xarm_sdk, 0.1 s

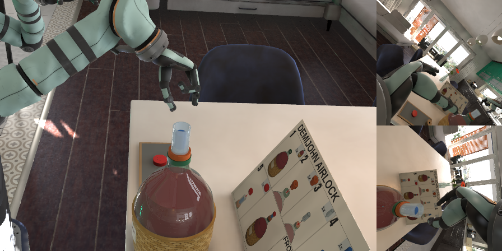R 589 -522 425, 9 -44 -90, 98 21 0, 23, tips 13 15 104, 13 64 105, 5 36 62. L 457 -13 449, 27 -96 2, -96 -27 5, 81, tips 13 10 103, 18 -89 104, 3 -89 105. Base. Camera 319 -1214 884, 31 76 -57, 94 -32 9
right.set_servo_cartesian([588.6, -521.6, 425.2, -180.0, 26.4, 101.8])
right.set_gripper_position(238)
right.move_thumb(12.6, 14.9, 104.2)
right.move_index(13.0, 63.7, 105.5)
right.move_middle(5.3, 36.5, 62.3)
left.set_servo_cartesian([457.0, -13.1, 449.3, 70.9, -87.0, 34.6])
left.set_gripper_position(850)
left.move_thumb(12.7, 10.3, 103.3)
left.move_index(17.8, -89.0, 104.3)
left.move_middle(3.4, -89.5, 105.3)
base.move(0.0, 0.0, 0.0)

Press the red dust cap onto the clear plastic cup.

right.set_servo_cartesian([589.0, -521.9, 433.2, -180.0, 26.6, 101.8])
right.set_gripper_position(242)
right.move_thumb(12.8, 15.0, 104.2)
right.move_middle(5.3, 36.5, 62.4)
left.set_servo_cartesian([457.1, -13.2, 449.2, 72.9, -87.0, 32.6])
base.move(0.0, -0.1, 0.0)
